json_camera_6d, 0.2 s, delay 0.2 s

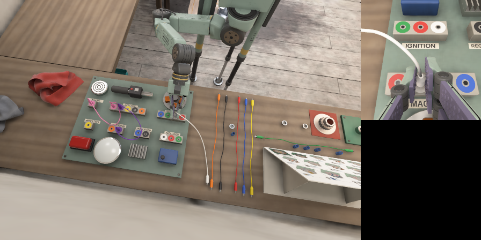R -22 -28 769, -14 89 43, -99 -16 1, 10. Base. Camera 772, 4 -35 -94
{"arm": {"position": [-0.022, -0.028, 0.769], "rotation": [-0.081, 0.421, -0.904, -0.987, -0.160, 0.014], "gripper": 0.010}, "base": [0.000, 0.000, 0.000]}

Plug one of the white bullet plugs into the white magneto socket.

{"arm": {"position": [-0.022, -0.029, 0.769], "rotation": [-0.077, 0.415, -0.906, -0.987, -0.162, 0.010], "gripper": 0.025}, "base": [0.000, 0.000, 0.000]}
